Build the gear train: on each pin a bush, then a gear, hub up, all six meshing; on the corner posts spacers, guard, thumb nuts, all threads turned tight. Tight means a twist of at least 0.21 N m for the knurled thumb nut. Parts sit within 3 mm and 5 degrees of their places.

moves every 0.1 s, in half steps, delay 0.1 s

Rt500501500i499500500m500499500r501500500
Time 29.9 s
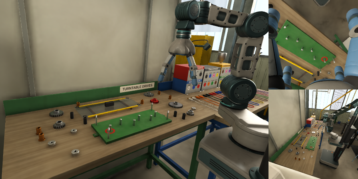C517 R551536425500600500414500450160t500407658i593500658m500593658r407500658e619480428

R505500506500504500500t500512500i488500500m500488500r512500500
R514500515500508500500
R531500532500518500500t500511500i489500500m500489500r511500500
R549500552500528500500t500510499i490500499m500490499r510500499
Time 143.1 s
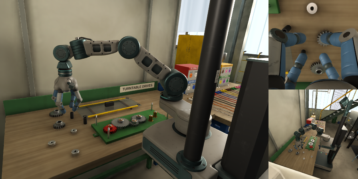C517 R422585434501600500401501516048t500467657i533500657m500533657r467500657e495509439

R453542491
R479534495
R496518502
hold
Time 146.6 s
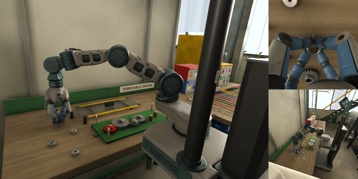C517 R414595433500600500401500517023t500481656i521500655m500523656r479500656e485519436

R574432513
R601460520501498498500
R610480521
R613496521
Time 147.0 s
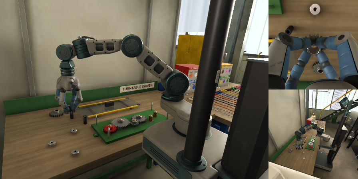C517 R429583436500600500401499516023t500481656i521500655m500523656r479500656e498507439

R614498522498498499500t500520488i472499482r530499481
R614498522i472499482r530499481
R613498521i472499482r530499481
R613500521t500520489i472499483r530499481e595468508
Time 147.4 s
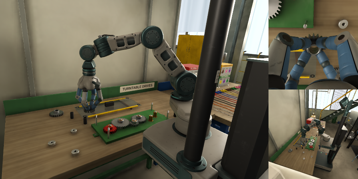C517 R453583440499600500401499515023t500481656i521500655m500523656r479500656e519497443

R613500521500498497500i472499483r530499481e597472505
R613498521i472498482r530498481
R612498522500498500500i472498482r530498481
R612500522i472498482r530498481
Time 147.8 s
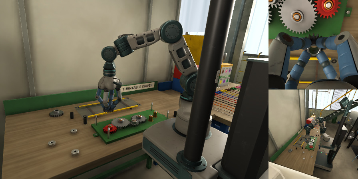C517 R476583445500600500401500514023t500481656i521500655m500523656r479500656e540490444

R613500521i472498482r530498481
R611498519500498497500i472498482r530498481
R613498521i472498482r530498481
R612498522i472498482r530498481
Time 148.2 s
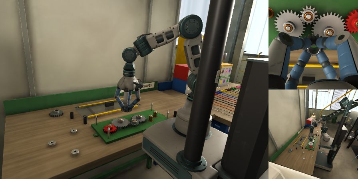C517 R499583449499600500401499512023t500481656i521500655m500523656r479500656e560484443

R612500522i472498482r530498481
R605500520i472498482r530498481
R598498517500498497500i472498482r530498481
R571498513t500519489i472498482r530498481
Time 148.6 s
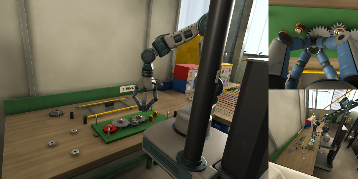C517 R522583453499600500401499512023t500481656i521500655m500523656r479500656e580481439

R545498509i472498482r530498481
R519500504i472498482r530498481
R506500502500500500500i472497482r530497481
Ri472497482r530497481
